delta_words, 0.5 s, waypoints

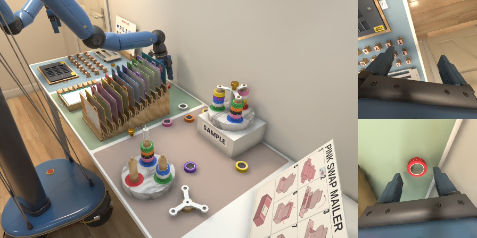R -60 669 1281, 18 98 -12, 57 0 82, 67. L -737 524 1676, 3 100 9, -22 -8 97, 94. Base. Camera 1573, 1 58 81, 100 -1 0

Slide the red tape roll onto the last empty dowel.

R down 21 away 1 close 11 B500500500
